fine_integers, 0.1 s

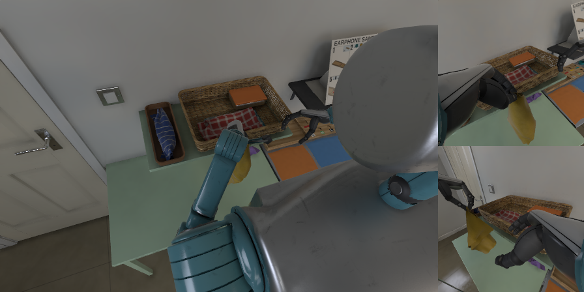R 369 -210 468, -25 68 -69, 93 38 4, 69, tips 15 5 124, 21 88 126, 4 89 125. L 367 -4 504, 2 -47 -88, -100 4 -4, 0, tips 13 -45 121, 20 -56 124, 4 -55 123. Base. Camera -12 260 1095, 53 -24 -81, -33 -94 6
36950,-21019,46840,-13359,-20227,-6136,6862,1521,496,12413,2137,8843,12564,386,8874,12537,36736,-356,50357,19108,-20069,5186,0,1335,-4489,12125,1963,-5575,12402,427,-5472,12332,0,0,0

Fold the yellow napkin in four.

36855,-20442,46804,-13097,-19758,-6378,6455,1521,844,12413,2138,8723,12565,386,8752,12536,36475,-308,50998,18332,-20637,5007,0,1856,-6694,11005,1971,-3791,11586,429,-4890,12066,-8,1,0
